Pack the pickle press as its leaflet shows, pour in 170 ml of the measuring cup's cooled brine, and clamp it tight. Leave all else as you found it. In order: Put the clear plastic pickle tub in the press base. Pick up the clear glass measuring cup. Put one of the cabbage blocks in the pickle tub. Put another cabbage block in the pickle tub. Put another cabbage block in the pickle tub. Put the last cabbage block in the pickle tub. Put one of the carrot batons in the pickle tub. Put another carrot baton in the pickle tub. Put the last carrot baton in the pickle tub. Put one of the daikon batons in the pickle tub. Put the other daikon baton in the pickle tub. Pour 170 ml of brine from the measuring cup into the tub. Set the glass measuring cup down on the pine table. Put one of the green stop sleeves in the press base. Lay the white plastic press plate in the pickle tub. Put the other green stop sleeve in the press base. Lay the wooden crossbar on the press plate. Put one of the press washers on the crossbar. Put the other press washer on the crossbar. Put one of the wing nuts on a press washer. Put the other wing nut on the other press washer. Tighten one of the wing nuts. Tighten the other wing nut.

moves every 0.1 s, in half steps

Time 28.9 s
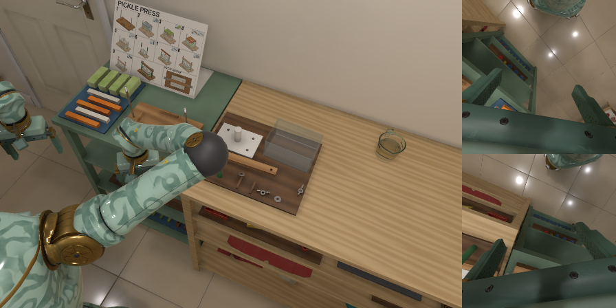C554 R439742400500600501402500480110e488653359 L365720407501600500402501480110e301650376

hold
R500480500
R500452500
R500424500 L499498497
R499406497 L499498497
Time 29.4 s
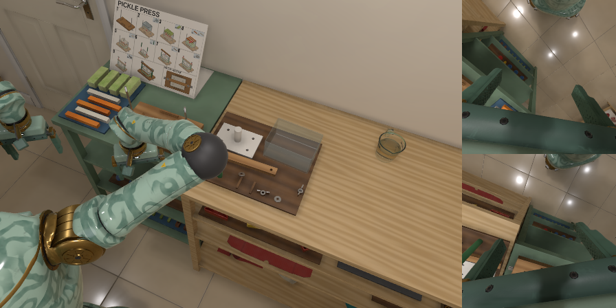C554 R439730400500600501402500480110e488649355 L365720407501600500402501480110e301650376

R499410497
R500432500
R500460500
hold
hold
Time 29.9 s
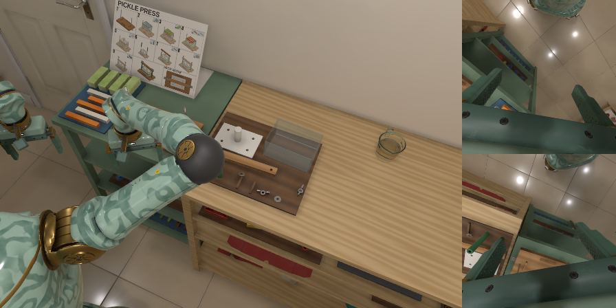C554 R438717400500600501402500480110e487642349 L365720407501600500402501480110e301650376

hold
R502498501
R504498505502506501500
R510498510504514500500e510512494
R520496518506524501500e514518492
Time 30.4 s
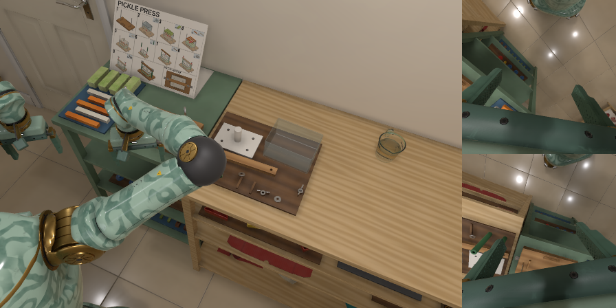C554 R440717401500600503401500487110e487643348 L365720407501600500402501480110e301650376

R529494527510532503500e515522490
R535494532512542502500e521530486
R542496536514552503500e524536486
R550496543515560506500e524542486
R557500547516566509500e525550488
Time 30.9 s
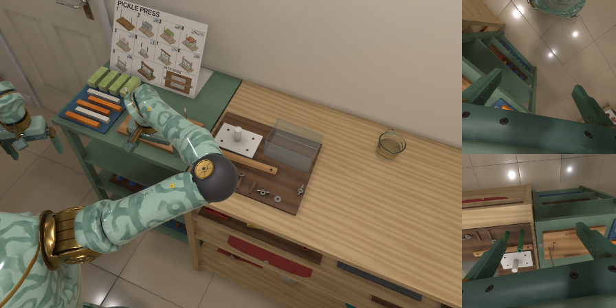C554 R452716411499599515406494533110e493652345 L365720407501600500402501480110e301650376

R560504549515574510500e525558491
R562508549514582512500e522562496
R561516551515586515500e519570503
R557522554513590518500e515576515
R551526557512592520500e508572523
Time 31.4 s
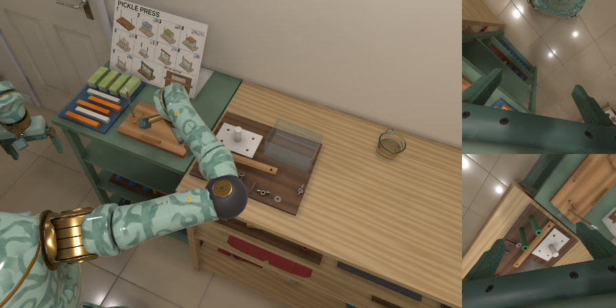C554 R468720425500596527459475588110e499670345 L366720407501600500402501480110e301650376

R541530559510594519500e502570533
R531534560510596519500e494568545
R520530568510598519500e487564554 Le501498498
R511528572511596517500e478556565
R498516579515596515500e470544572
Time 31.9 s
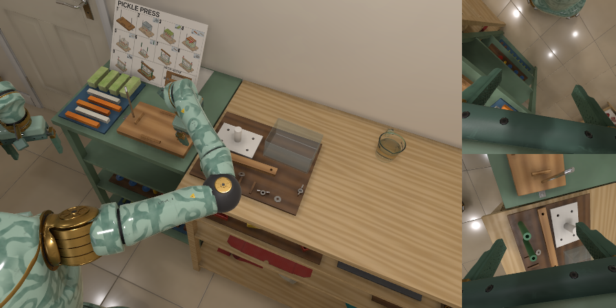C554 R474728443509594532545468583110e496687357 L366720407501600500402501480110e301650376

R488510580517594514500e463530578
R480494583522592510500e454520580
R474480581526588507500e450504580
R462478575527584505500e444494579
R447484564525578504500e441480575
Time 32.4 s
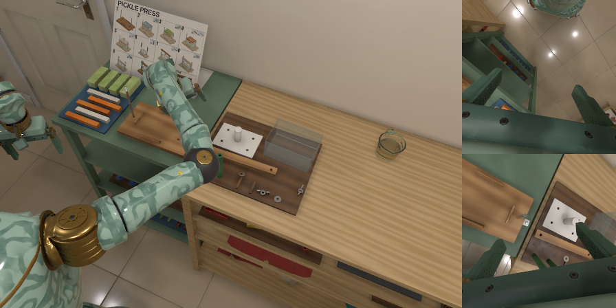C554 R467726464528589535592465516110e484691379 L366720407501600500402501480110e302650376

R435494549520570504500e438472569
R433500536519564503500e433472564
R436498529520558502500e434464555
R448490524524556497500e439458545
R460476524528554495500e441454538
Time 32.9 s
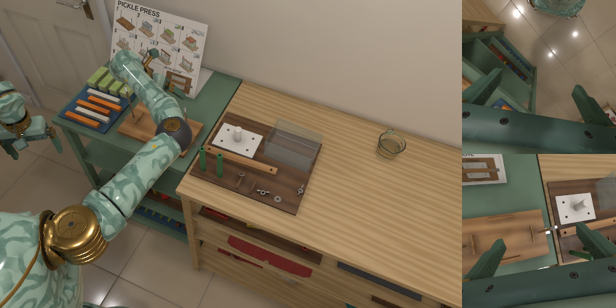C554 R451725473546583531584469457110e467682395 L365720407501600500402501480110e302650376

R471466523530550491500e443458530
R481456522534548491500e443452526
R489450517537544490500e448452520
R492446514537538490500e457458513
R497448514533532490500e460466510
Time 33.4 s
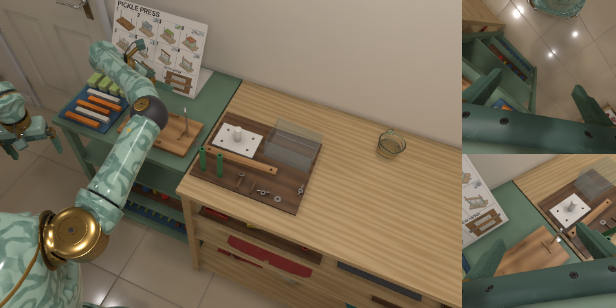C554 R447714478564570532559482422110e452670401 L365720407501600500402501480110e302650376

R500450513532528492500e466468504
R500454509529522493500e472468501
R500462504522516494500e479478500
R501470503516512495500e484484500
R501480503510508499500
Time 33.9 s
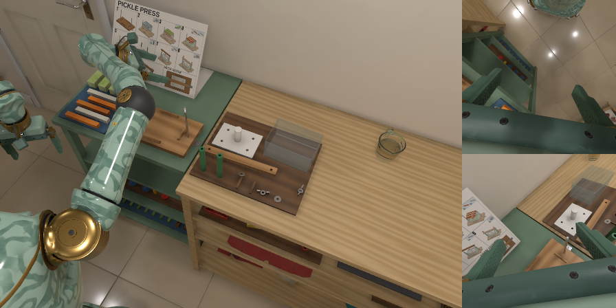C554 R447702481575558533541499409110e446663402 L365720407501600500402501480110e302650376

hold
hold
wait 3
R502498496
hold
hold
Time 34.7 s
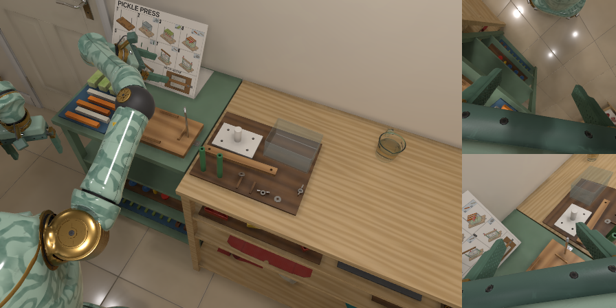C554 R448702481575558533541500409110e445663402 L365720407501600500402501480110e301650376

hold
R498498499501500498485 L481492515500476500460
R497498501 L458482532500450500460
L441476545500432500460
L433472552500420500460
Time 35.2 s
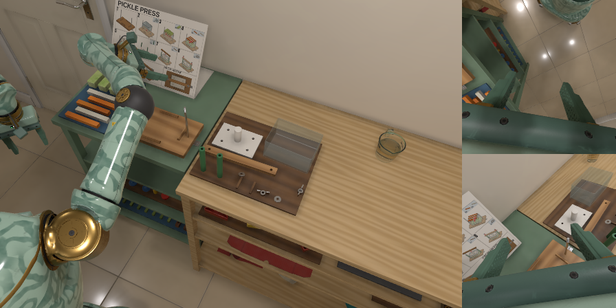C554 R447702481575557534541500409095e445663402 L360717412501600500410501457070e297649375

L428470557500412500500
L428470557501414503500
L428470557501414503500
L428470557502414501500
L431470556500416500500
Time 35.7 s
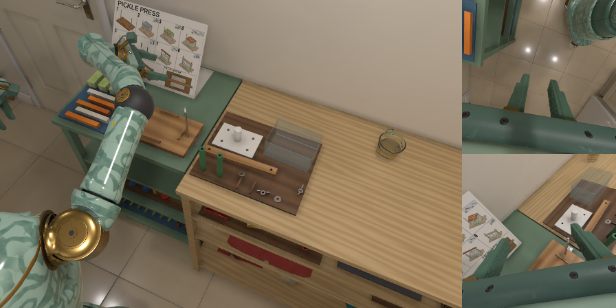C554 R447702481575557534541500409095e445663402 L339709429500600500475500403030e292648374

L435472553500418500500
L448478542501436503500
L464484528501458503500
L483492514502478501500
L494498503
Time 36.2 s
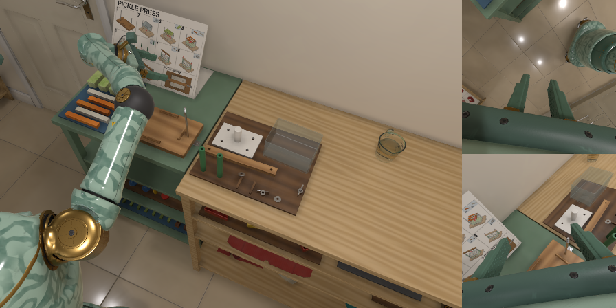C554 R447702481575557534541500409095e445663402 L327704439500600500526500403030e293650375

hold
hold
hold
hold
R499504497 L501502498
R498516499e499504502 L500514500e500516504
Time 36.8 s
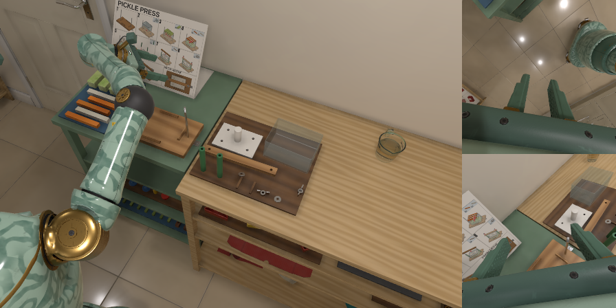C554 R447703481575557534541500409095e445663402 L327704439500600500527500404030e293650375

R500530500e500518504 L500532500e493532508
R499546502e505536507 L499546502497500501500e490548510
R501554503e507542508 L499554502e484550512
R500552500e507540508 L500552500e484546509
R501544498e507536508 L501546498e484542509
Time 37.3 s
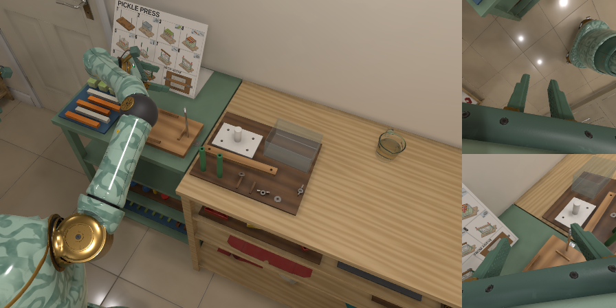C554 R447716481575557534541500409095e446672404 L327718440500600499527499404030e290661377

R499536497e506532506 L501536498e487536507
R501534498e506532506 L501536498e487536507
R501540498e508536507 L498540499e486540508
R501544498e507538508 L498542499e484542509
R499538497e508534507 L501538498e484540509
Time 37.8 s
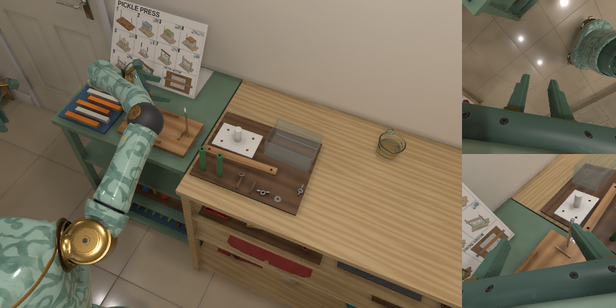C554 R447727481575557534541500409095e448681405 L326729440500600499527499404030e286672380

R499530497e506528506 L502532496e485534506
R502524496e507526504 L500524496e487532507
R502514496e508518502 L499514497e489524503
R501502498 L501502498
L502496496
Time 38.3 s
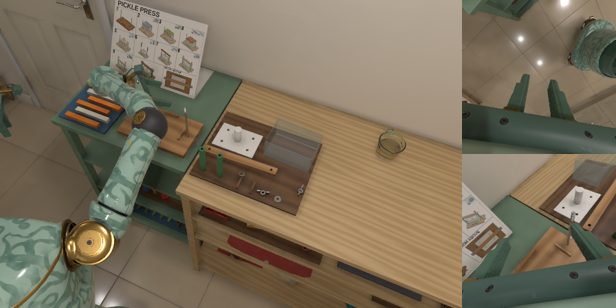C554 R447731481575557534541500409095e450686406 L327733439500600499527500404030e283678381

R500498496
hold
hold
B500499499
L499498497503500499500 B502494495
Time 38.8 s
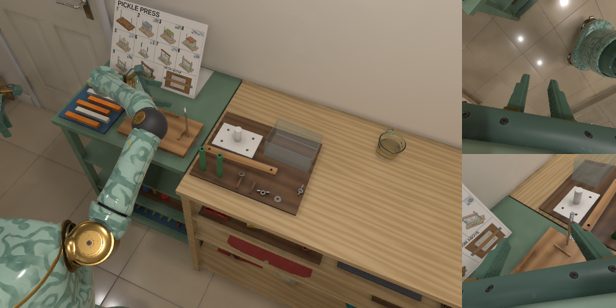C554 R448731481575557533541500409095e450686406 L327733439500600499526499404030e284678382

B504486489
L504500500500500500500 B505478483
B506471477
B508464471
R501498498 B510457466
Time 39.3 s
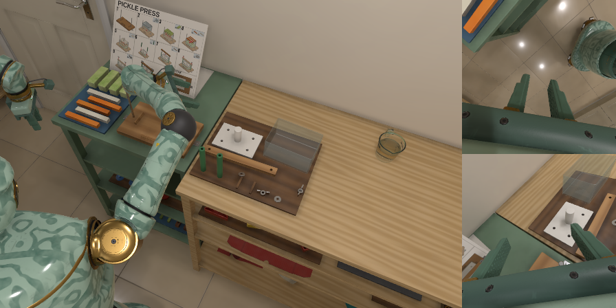C554 R476731479578557527533500406095e469686405 L352733448500600500518500402030e301678392

B511452461
B512446457
B513440453
B513437450
B514433446
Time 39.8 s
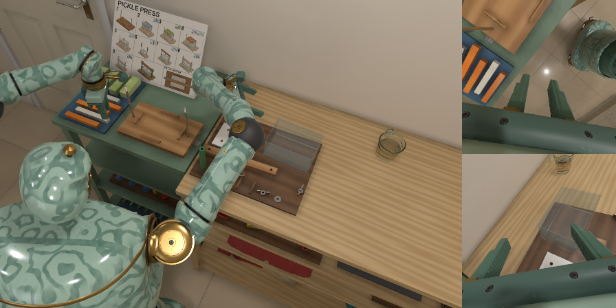C554 R534731470581557513516500401095e512686398 L407733460500600500501500400030e344678413

B514431445
B514430445
L499498497 B514429444
B515429443
B515430444
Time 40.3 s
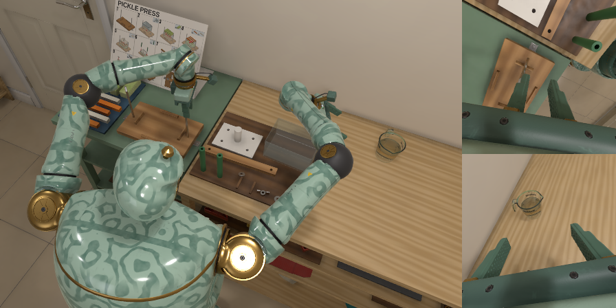C554 R601731444582557496496500400095e565686379 L475733461500600500480500402030e403678429

B514432446
B513435449
B513439452
B512443454
B511449459
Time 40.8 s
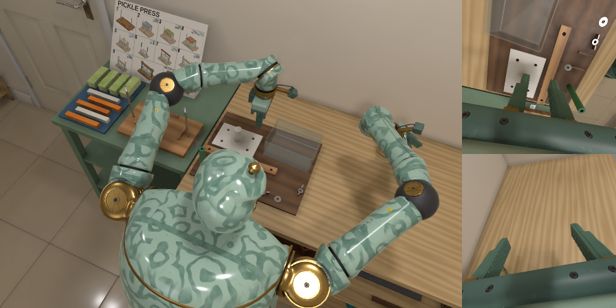C554 R655731411580557481477500403095e608686353 L533733451500600500463500407030e459678432

B510456464
B509461469
B508468475
B506475480
B504483486
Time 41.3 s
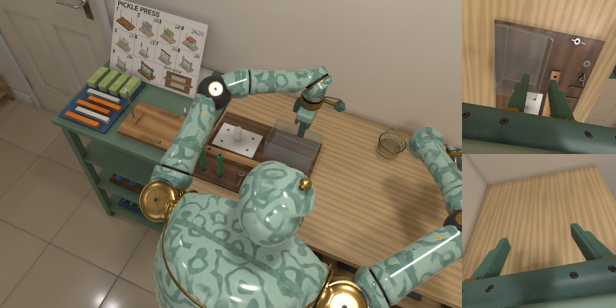C554 R680731390578557474468500405095e630686335 L563733441500600500454500411030e490678429

B502491493
hold
hold
hold
hold
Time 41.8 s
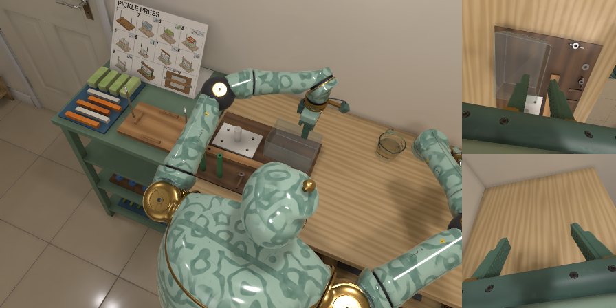C554 R681731388578557473467500405095e632686332 L565733440500600500453500412030e494678428

hold
hold
hold
hold
hold
L482528499
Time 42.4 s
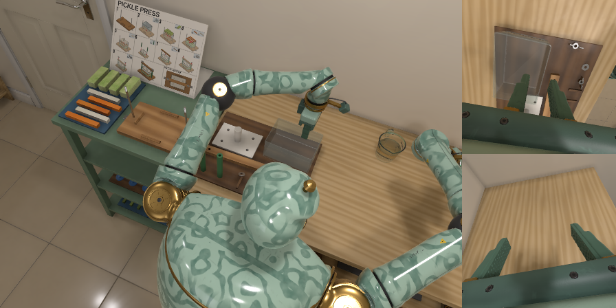C554 R681731388578557473467500405095e632686332 L565733440500600500453500412030e493678428

L463558501
L458564502500498500500
L465556502
L469552499
L470554500
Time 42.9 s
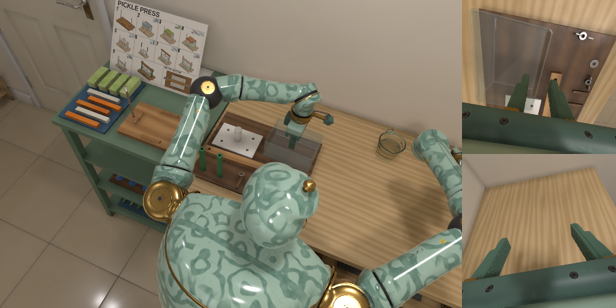C554 R681731388578557473467500405095e632686332 L556748441500600500454500411030e484685435

L481566501
L491576500
L498564499
L499542497
L499520497
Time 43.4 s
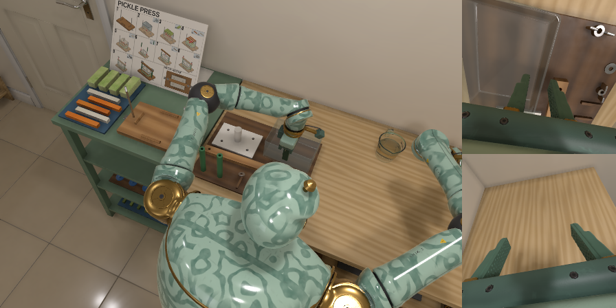C554 R681731388578557473467500405095e632686332 L554765441500600500454500411030e483693438

hold
hold
hold
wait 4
L498498499500500500470
hold
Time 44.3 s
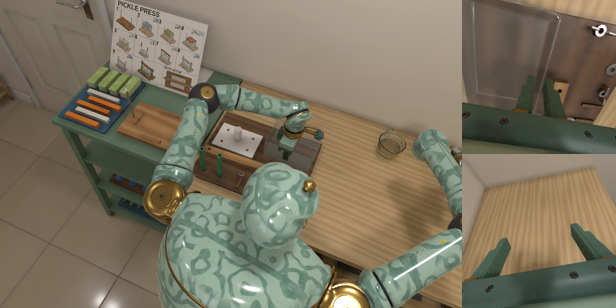C554 R681731388578557473467500405095e632686332 L553765441500600500454500411003e483694438

hold
hold
R496514498 L501478498
R491540500 L501440498
R488566501 L494414494500498500500
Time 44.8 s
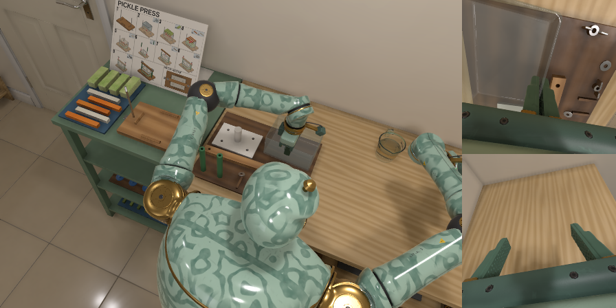C554 R680737388578557473467500406095e633688333 L553758441500600499454499411003e483691438

R484586500502498501500 L480406487
R484582500 L466410479503496499500
R488562501 L455416473501494498500
R491536500 L450418471500494500500
R496514498 L446418469500496500500
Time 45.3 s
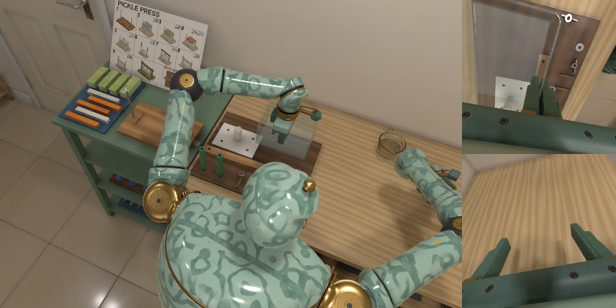C554 R678754389578557474468500405095e634697335 L543735435500600500458500409003e472678435

L447418467500496500500
R498498499 L449420468500494500500
R498498499 L457432474502494501500
L468450480
L480470487500498500500
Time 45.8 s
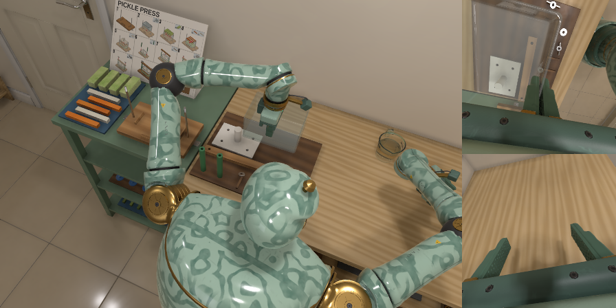C554 R678754389578557474468500405095e634698335 L532719428500600500462500408003e461669430

L491484495
hold
L500498500
hold
L499498497503500499500
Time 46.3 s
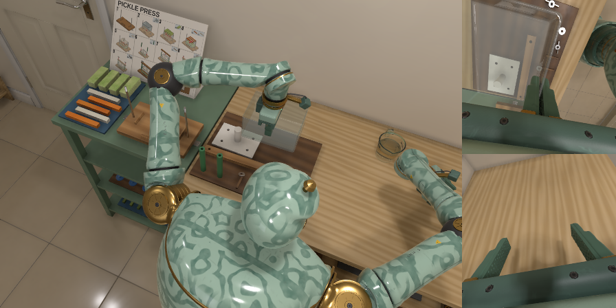C554 R678754389578557474468500405095e634698335 L532718428500600499462499407003e459668430

B500500501
B500500509
B500500523
B500499539
B500499552
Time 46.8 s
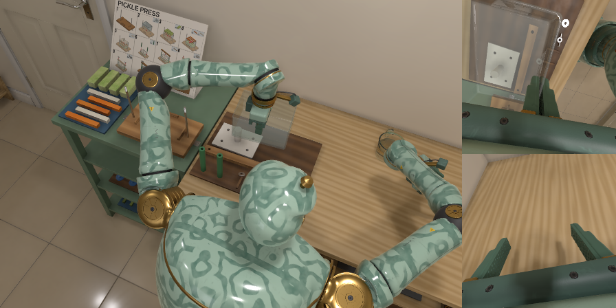C554 R671754403580557481476500403095e633698343 L522718430500600500470500405003e452668426

B499500562
B499500568
B500499570
B500499567
B499499560
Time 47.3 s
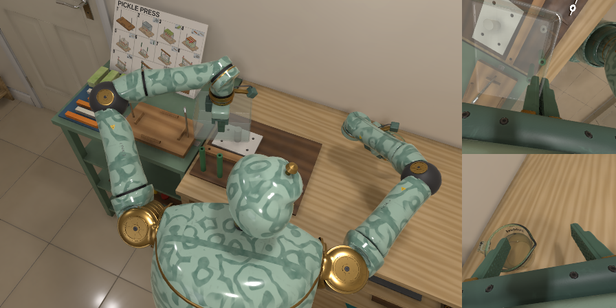C554 R644754442582557501501500400095e622698374 L494718431500600500494500400003e427668411

B499500547
B500500532
B500500516
hold
hold
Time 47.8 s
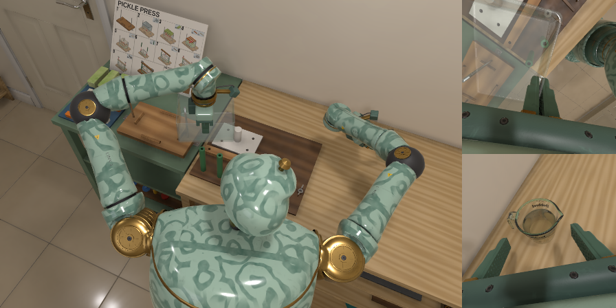C554 R634754452582557507509500400095e615698386 L484718429500600500502500400003e417668402

hold
hold
hold
hold
R515526501500502500500
R531554506
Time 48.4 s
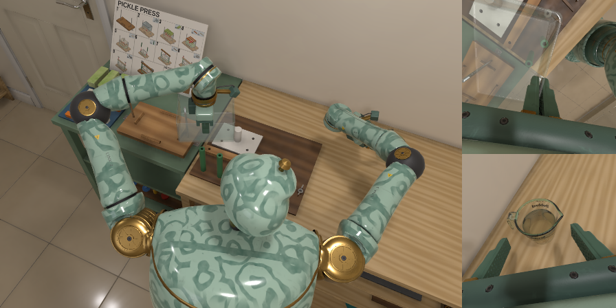C554 R634754452582557507509500400095e615699386 L484718429500600500502500400003e417668402

R545560506500502500500e501534507
R553552504500502500500e503530504
R549540502e505526498
R545532501e509530496
R538526502e507524495
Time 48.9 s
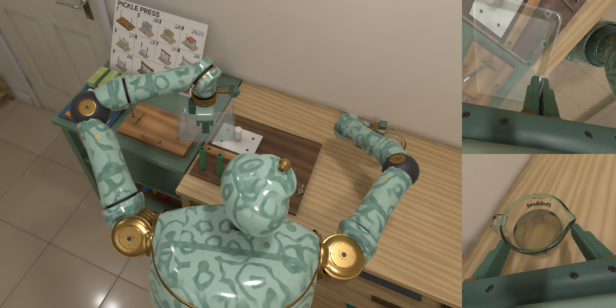C554 R647769454582557505506500400095e616708387 L484718429500600500502500400003e417668402

R534524500
R520512502
hold
hold
R499498497
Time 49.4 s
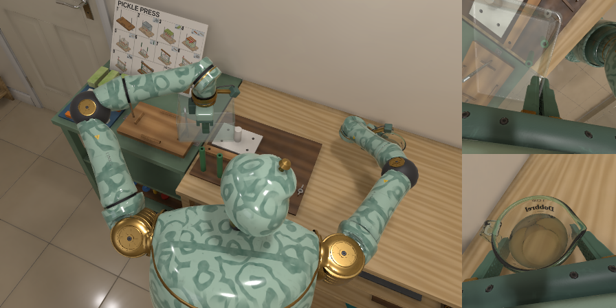C554 R652772455582557506507500400095e617711386 L484718429500600500502500400003e417668402

R499498497500500500460
R499498497500500500460
R499498497500500500490
R501498498500500500490
R501492498502500501490 L499494497
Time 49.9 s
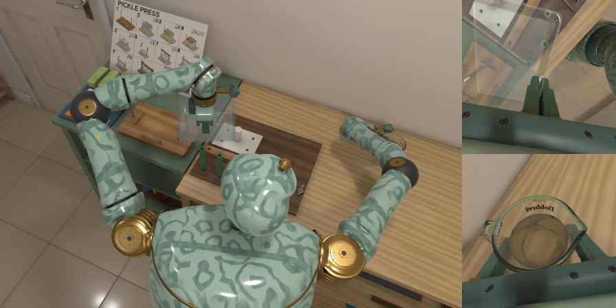C554 R652772454582557505507500400085e617711386 L484718430500600500502500400003e417668402

R500460500 L499482493
R497424501500498500500 L499470488
R480416507501488498500 L497476489
R460432515501476498500 L497490494
R445454522500464500500
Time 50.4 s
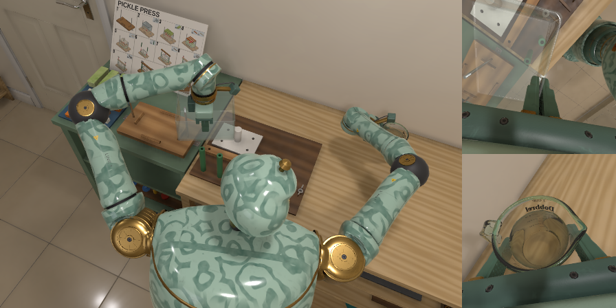C554 R649759455581558511513500401085e619701383 L484714428500600500502500400003e417666401

R438468526500458500500
R436474526501456498500
R433474527501456498500
R431474526500456500500
R431474526502456501500
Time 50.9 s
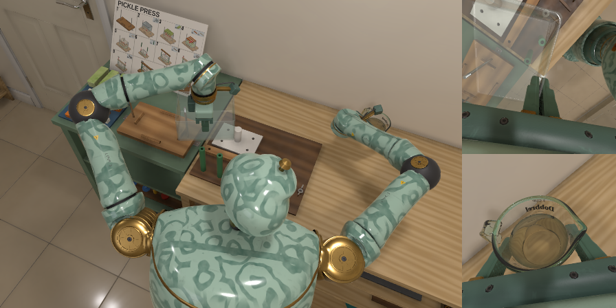C554 R632752463571557541550500413085e623697378 L484714428500600500502500400003e417666401

R434474526502456501500
R431474526500456500500
R430474524500456500500e505490491
R430476524502456501500
R429474523502456501500
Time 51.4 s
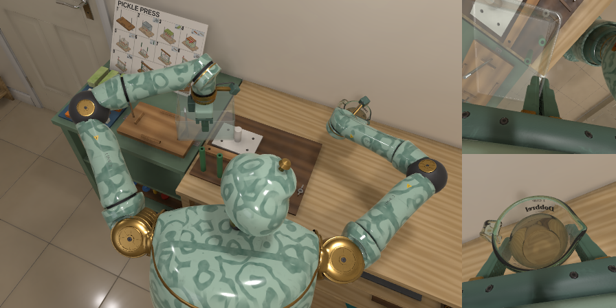C554 R612745471546557568583500444085e625696375 L484715428500600500502500400003e417667401

R429474523500456500500
R429474521500456500500
R427474522502454501500
R429474521502456501500
R430474519502456501500e496494503
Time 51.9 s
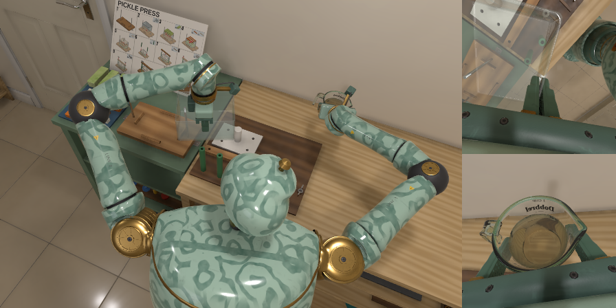C554 R595740477518558580597500477085e626696374 L484714428500600500502500400003e417667401

R426474519502456501500e492490507
R427472517502456501500
R430474516500456500500
R436476518502460501500
R450480512502468501500
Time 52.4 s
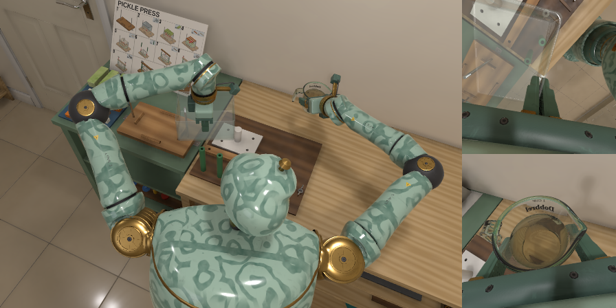C554 R575734482483558580598500521085e623695378 L484714428500600500502500400003e417666401

R465484506502478501500
R483490502
R496494500
hold
hold
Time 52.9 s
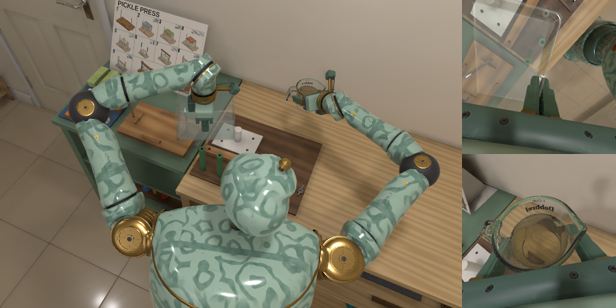C554 R570732484475557578595500530085e621695379 L484714428500600500502500400003e417666401

hold
hold
hold
R499494497 L497498496
hold
